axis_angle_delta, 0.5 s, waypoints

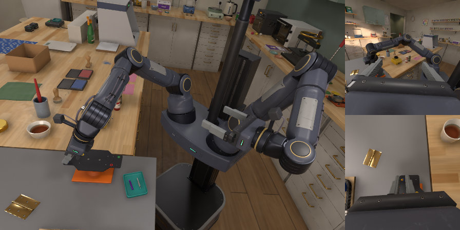R 686 -119 88, 39 -31 -87, -63 -78 0, 15. L 358 215 341, 7 -100 -7, -100 -6 -3, 110. Camera 848 453 702, -62 -52 -59, -71 69 14

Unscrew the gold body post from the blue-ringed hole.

right position: 0.1 0.1 0.0; rotation: 0.00 0.00 -1.00 33.5; gripper: 0.0
left position: 0.0 0.0 0.0
